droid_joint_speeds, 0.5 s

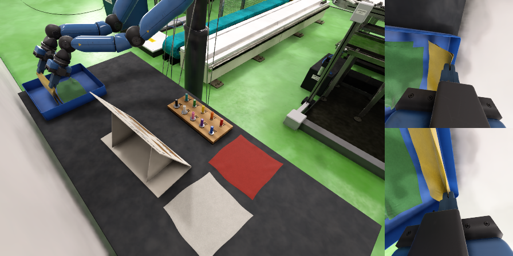R joints -1 38 63 4 -60 -96, 799 -193 136, 65 7 -75, 75 8 66, 2. L joints -25 47 47 -23 -60 126, 780 -22 136, 65 7 -75, 75 8 66, 2. Torso joints 725. Base. Camera 753 1059 786, -42 -51 -75, -79 61 3

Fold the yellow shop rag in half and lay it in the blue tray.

[0.01, -0.18, 0.21, -0.01, -0.09, -0.01, 1.00, -0.04, -0.18, 0.23, 0.03, -0.11, 0.00, 1.00, 0.000, 0.000, 0.000, 0.000]
